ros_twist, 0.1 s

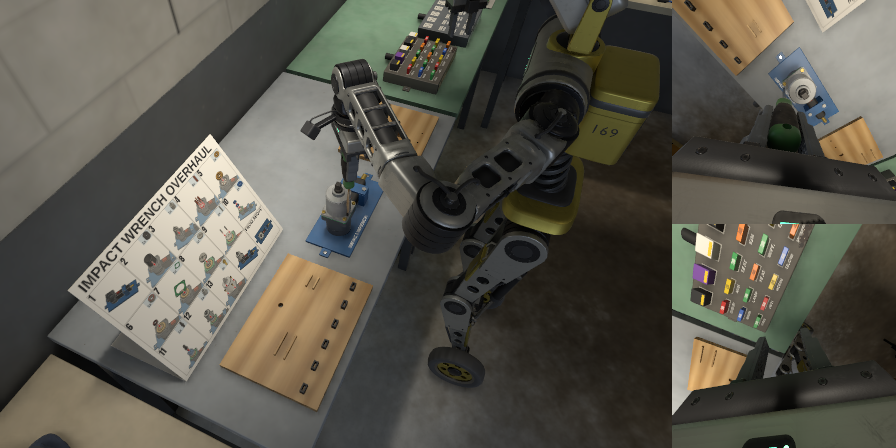R 329 -430 190, 0 0 -100, -77 -64 0, 46. L 378 313 251, 1 1 -100, 64 -77 -1, 32. Base. Camera 126 927 911, 26 -56 -79, -91 -42 0

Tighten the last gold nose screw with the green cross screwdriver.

right_twist: {linear: {x: 0.000, y: 0.000, z: 0.000}, angular: {x: 0.00, y: 0.00, z: 0.00}}
right_gripper: {position: 0.046}
left_twist: {linear: {x: -0.030, y: -0.054, z: 0.006}, angular: {x: 0.00, y: 0.00, z: 2.12}}
left_gripper: {position: 0.000}
cmd_vel: {linear: {x: 0.000, y: 0.000}, angular: {z: 0.00}}
